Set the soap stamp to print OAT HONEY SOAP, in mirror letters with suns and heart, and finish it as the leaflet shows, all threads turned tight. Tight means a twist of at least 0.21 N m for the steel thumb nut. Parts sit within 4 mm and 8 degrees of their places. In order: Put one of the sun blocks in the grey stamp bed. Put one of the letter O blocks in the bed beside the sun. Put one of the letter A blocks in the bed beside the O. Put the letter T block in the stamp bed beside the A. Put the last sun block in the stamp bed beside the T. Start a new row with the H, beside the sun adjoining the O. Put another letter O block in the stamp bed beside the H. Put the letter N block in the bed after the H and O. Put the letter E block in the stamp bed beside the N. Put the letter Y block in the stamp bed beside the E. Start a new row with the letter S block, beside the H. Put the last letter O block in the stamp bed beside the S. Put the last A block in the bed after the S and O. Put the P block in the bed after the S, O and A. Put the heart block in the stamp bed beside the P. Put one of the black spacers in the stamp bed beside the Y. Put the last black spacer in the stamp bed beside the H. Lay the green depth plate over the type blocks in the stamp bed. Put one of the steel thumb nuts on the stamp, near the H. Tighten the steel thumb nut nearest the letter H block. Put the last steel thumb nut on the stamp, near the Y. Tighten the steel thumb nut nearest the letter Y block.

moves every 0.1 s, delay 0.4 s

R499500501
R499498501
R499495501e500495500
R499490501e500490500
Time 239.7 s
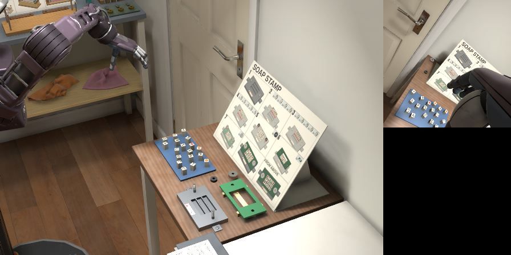C535 R451706629500600500597500525080t513490603i518589604m503590605r489590602l476588586e414652557

R499485501e500484500
R499480501e500481500
R499475501e500478499
R499472501e499476499
R499472501e499476499
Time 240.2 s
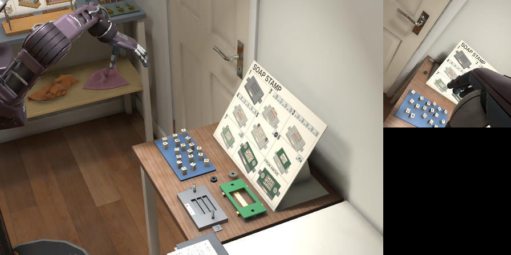C535 R451704629500600500597500525080t513490603i518589604m503590605r489590602l476588586e414650557

R499475501e499477500
R499477501e500478500
R499479501e501478500
R499477501e500477500
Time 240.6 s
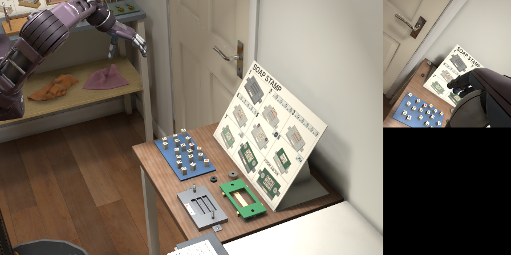C535 R451695629500600500597500525080t513490603i518589604m503590605r489590602l476588586e414642556

R499477501e500477500
R499477501e500477500
R499476501e500477500
R499477501e500477500
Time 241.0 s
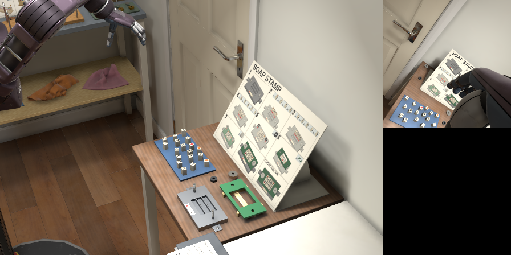C535 R450685629500600500597500525080t513490603i518589604m503590605r489590602l476588586e413633556

R499477502e500477500
R499477502e500478500
R499478501e500479500
R499479501e500479499
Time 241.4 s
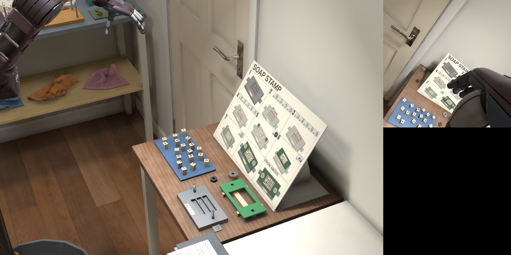C535 R451676629500600500597500525080t513490603i518589604m503590605r489590602l476588586e413623556

R499479501e500479499
R499479501e500479500
R499479501e500479500
R499478501e500478500
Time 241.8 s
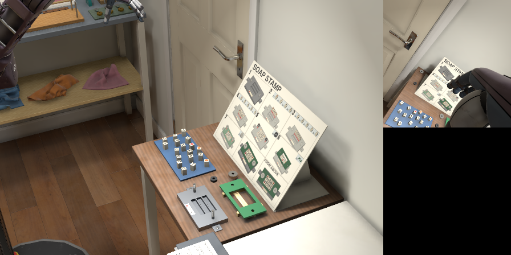C535 R451667629500600500597500525080t513490603i518589604m503590605r489590602l476588586e413615557

R499478501e501478500
R499477501e500477500
R499477501e500478500
R499479501e500479500
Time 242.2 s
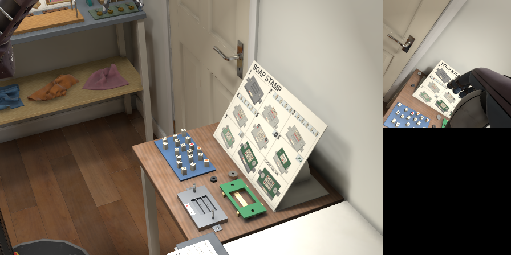C535 R451658629500600500597500525080t513490603i518589604m503590605r489590602l476588586e413606557

R499484501e502480500
R499490501e502485500
hold
hold
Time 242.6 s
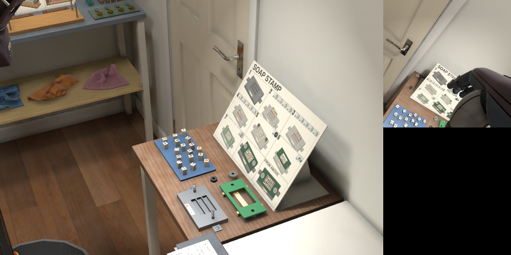C535 R451649629500600500597500525080t513490603i518589604m503590605r489590602l476588586e413597557

R499499501
hold
hold
hold
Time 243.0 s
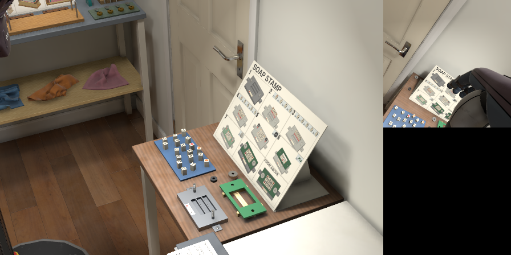C535 R451645629500600500597500526080t513490603i518589604m503590605r489590602l476588586e414591557

hold
R499500503500499500500
R499502505500498500500
R499505508500496501500e508507501
R499508511501494501500e513512501
R500510513501493501500e516515502
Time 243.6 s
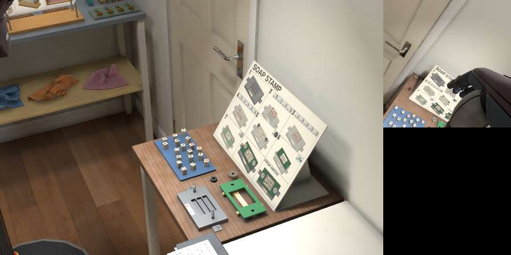C535 R451645629500600500597500525080t513490603i518589604m503590605r489590602l476588586e414591557

R500513515502492502500e518518503
R499515517502490502500e520522503
R499516519503489502500e522527503
R499517520504488502500e523531503
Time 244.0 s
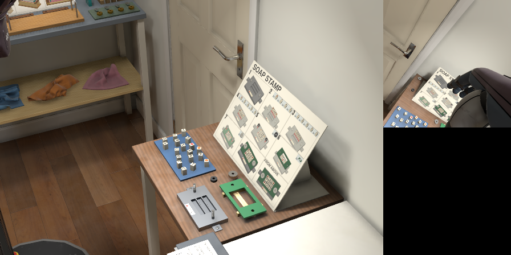C535 R451647631499600501595501530080t513490603i518589604m503590605r489590602l476588586e417594557

R500518521506488502500e524536502
R501519521507489502500e523540502
R502521520508489503500e522545501
R503521518509490503500e519548500
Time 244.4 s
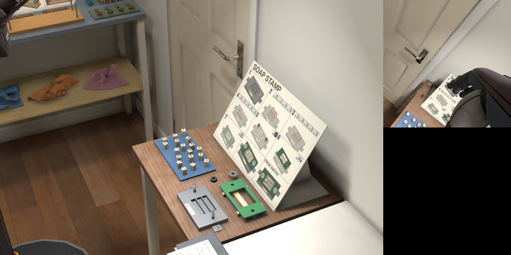C535 R451652638496600503590502543080t513490603i518589604m503590605r489590602l476588586e424602559

R504521516510491502500e517554498
R507522513510493501500e513556497
R510524510511495501500e508557496
R513527506511498501500
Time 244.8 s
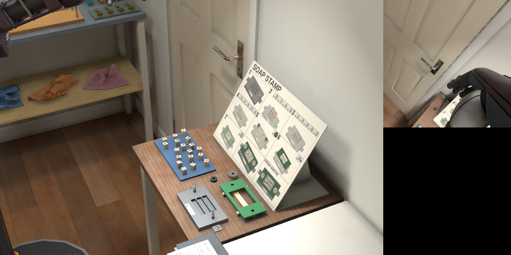C535 R451659645493599509584501555080t513490603i518589604m503590605r489590602l476588586e434617560

R515529500510500501500
R518530494509502500500
R519535488508504500500e488580492
R521538482507507500500e481590493
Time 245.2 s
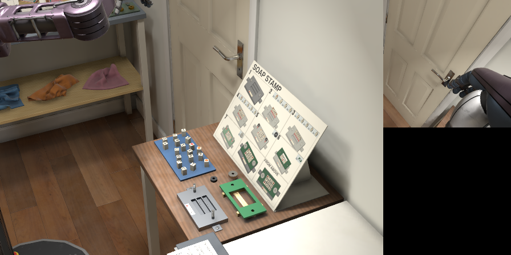C535 R455669651488597523576494564080t513490603i518589604m503590605r489590602l476588586e439638559

R524547473505510500500e473583489
R523551467502511499500e470561484
R518550463499511499500e469549484
R515553457497512499500e465544483
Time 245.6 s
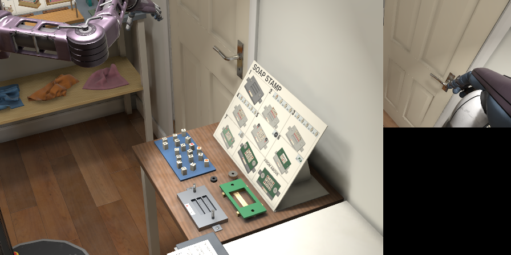C535 R462680650488593535577486562080t513490603i518589604m503590605r489590602l476588586e438656554

R512554453495512499500e463538481
R508554449493512500500e462532481
R504553446491512500500e462528482
R499550445490511500500e462523482
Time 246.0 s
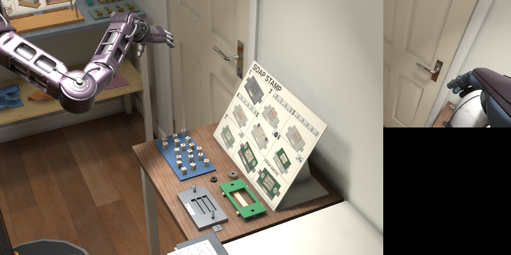C535 R471699638493591540585484551080t513490603i518589604m503590605r489590602l476588586e427683550

R495547444489510500500e463519482
R492543446489509500500e465514484
R489538449488508501500e468510486
R488533452488506501500e471507487
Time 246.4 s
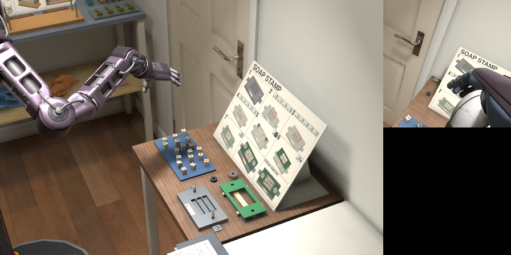C535 R475721617499594533592487537080t513490603i518589604m503590605r489590602l476588586e412697543

R487528456489505501500e474505488
R488524461490505501500e478503490
R489519467491504501500e481501491
R490514473493503501500e485501493
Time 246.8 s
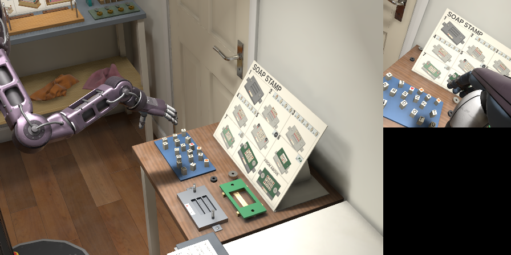C535 R472739594502598519596493527080t513490603i518589604m503590605r489590602l476588586e397703536

R492510481495502501500e489500495
R495506489e493500497
R498503495498501500500
hold
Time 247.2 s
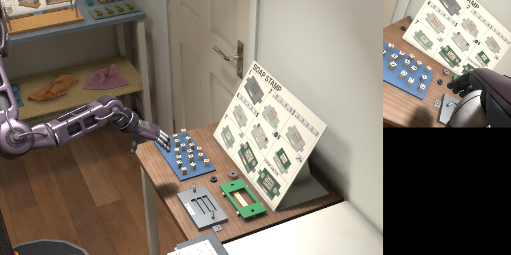C535 R467749577501600505598498521080t513490603i518589604m503590605r489590602l476588586e388704532

hold
hold
hold
R499499502
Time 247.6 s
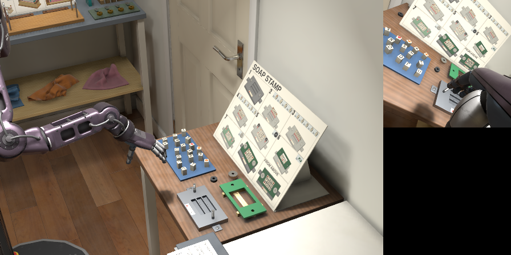C535 R464752571500600501598500519080t513490603i518589604m503590605r489590602l476588586e384705531

hold
R499499502
hold
hold
hold
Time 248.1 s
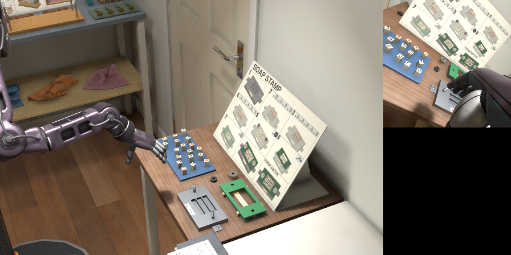C535 R464752572500600500598500519080t513490603i518589604m503590605r489590602l476588586e384705531

B501498504
B502493514
B504487527
B506480541
B508474553
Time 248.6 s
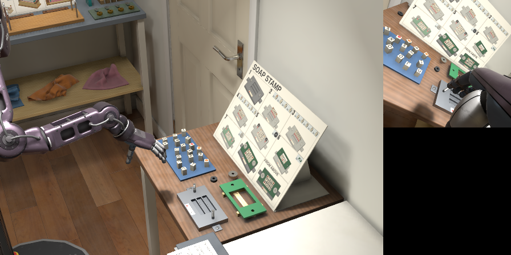C535 R464752572500600500598500519080t513490603i518589604m503590605r489590602l476588586e384705531

B510468563
B511466569
B512463575
B513462578
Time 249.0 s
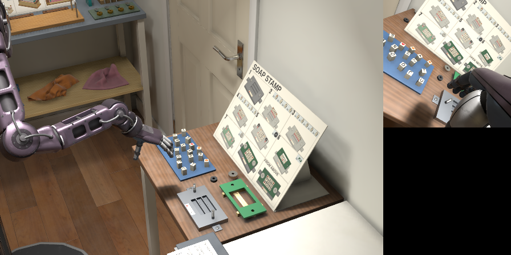C535 R471752578500600500596500528080t513490603i518589604m503590605r489590602l476588586e393705530

B513463577
B512465573
B511467567
B509471559
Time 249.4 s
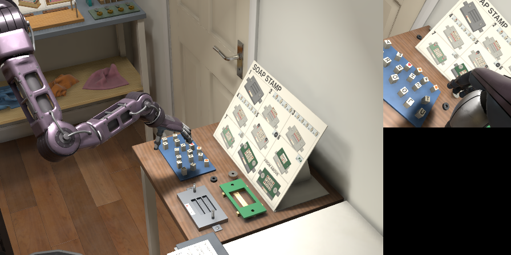C535 R484752593500600500588500547080t513490603i518589604m503590605r489590602l476588586e417705531

B508476548
B506482537
B503489523
hold
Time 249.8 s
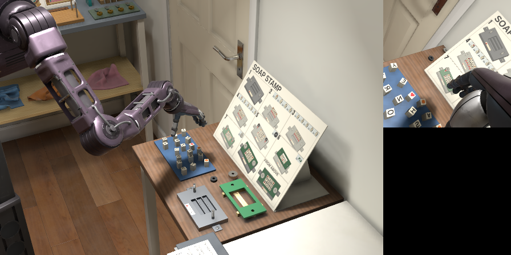C535 R495752612500600500576500564080t513490603i518589604m503590605r489590602l476588586e442705537

hold
B500500500
Rm500498500
Ri498500500m500484499r500491501l500498501
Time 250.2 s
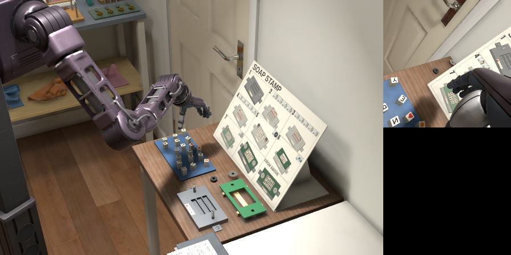C535 R498752621500600500570500571080t513490603i518589604m503590605r489590602l476588586e454705542

Ri496500500m500463488r500464495l502480506
Ri496500500m501453468r502446473l505455497
Ri497500500m502464463r502456456l506448473
Rm501484473l504467460
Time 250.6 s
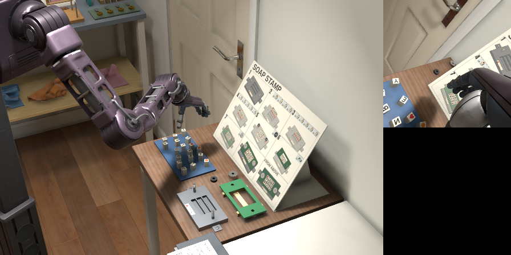C535 R497752621500600500570500572080t513490603i518589604m503588605r489590602l476588586e455705542

Rm501496488
Rm500499495l500500488
Rt500501500i500499500m500500496r500501496l500501496
R500502500500503500500t500512501i500489501r500501496
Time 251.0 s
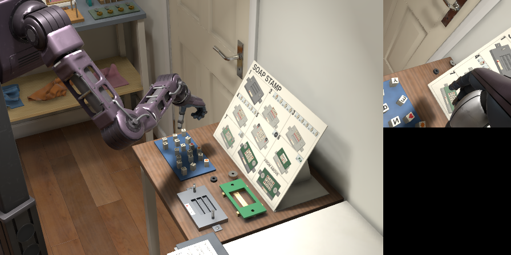C535 R497752621500600500570500571061t513490603i513589604m505538572r491534569l482535574e455705542

R502507500500507500500t500514501i500486501
R504514500500516500500t500514501i500485501
R505521500500525499500t500512500i500487500
R506526500500533499500t500513500i500487500
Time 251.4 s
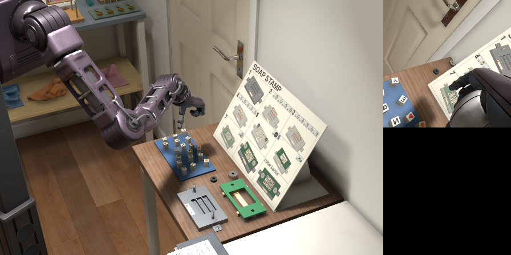C535 R498752621500600500570500571059t513490603i513588604m505536563r491533557l482533551e455705542

R506528500500538499500t500513500i500488500
R506528500500538499500t500511500i500489500
R506527500499536498500t500508500i500495500
R505525499499528498500t500502500i500496500
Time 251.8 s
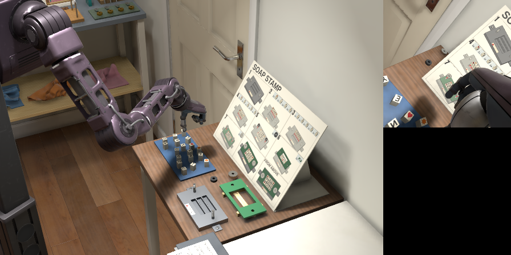C535 R500758621500600501586500552032t513508605i513569605m505537563r491534556l482533550e450710547

R504524500500519499500i500499500
R502517500500510499500t500511497i501487497m500500499r500500499l500500499
R500508500t500503499i500497499m501500500r501500500
Rt501514496i501488496m500500499r500500499l500500499
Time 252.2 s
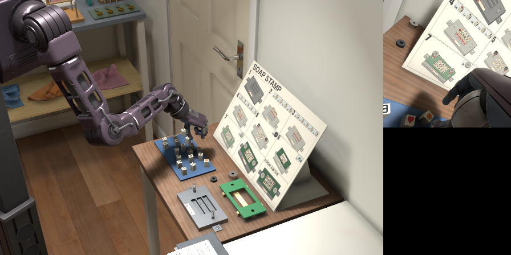C535 R502769620501600500600499504014t513520605i513558605m505536562r491534556l482533550e439719562

Rt500496501i499506501m500500501r500500501l501500500
Ri499506502
R499501500
R500506500
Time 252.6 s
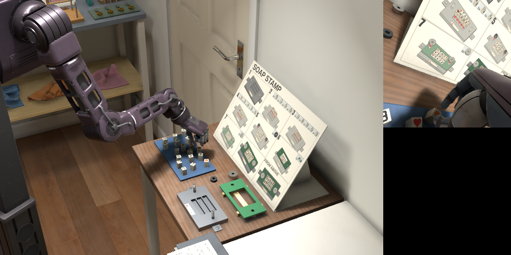C535 R503775620502600500600498492005t513526603i514551604m505536562r492534555l482533550e437720569

R501511500
R501510501
R500506501
R499503500
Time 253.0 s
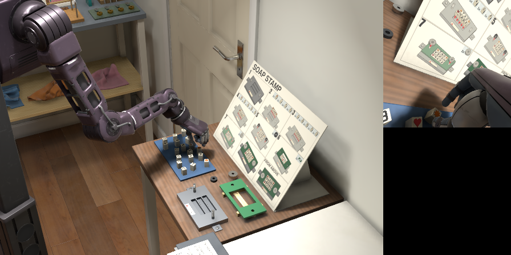C535 R503775620502600500600498492010t513523604i513555605m505537563r492534556l482533550e437720569

hold
hold
hold
Rt500505500i501494500
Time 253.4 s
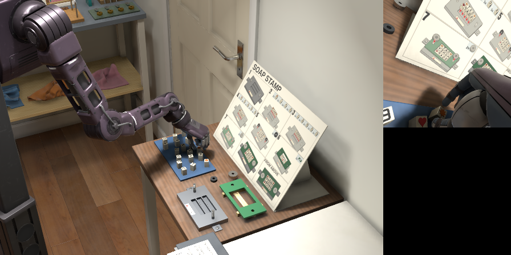C535 R504779620502600500600498492011t513522604i513555606m505537563r492534556l483533550e437720571

hold
Ri501494500
Rt500504500i500494500
Rt500502500i500496499r500500499
Rt501506498i501492497m500500498r500500498l500500499
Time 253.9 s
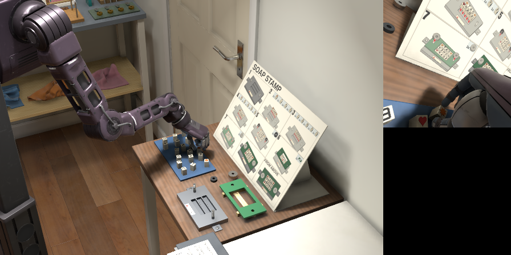C535 R504779620502600500600498492010t513523604i513555606m505537563r492534556l483533550e437720571

Rt501511496i502489495m500500497r500500497l500500498
Rt501512496
R499497501t501513496i502489496m500500497r500500497l500500498
R499487501m500500497l500500498
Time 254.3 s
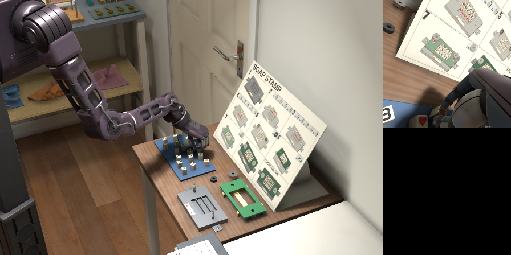C535 R504779620502600500600498492004t513526605i513549606m505537563r492534556l483533550e437720571

R499476497500499500500r500500498e503499488
R501468485499497498500m500500497r500500498l501501498e504498474
R503469470499494497500
R505479453499492496500m500500497r500500498l500500498
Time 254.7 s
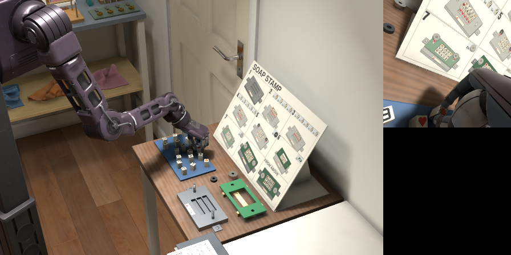C535 R504778620502600500600498492003t513527604i514548605m505537559r492533552l482533547e437720570

R506491442498489495500
R506498437497487493500
R506499436496485492500m500501498r500501499l500501499
R506499437496485492500
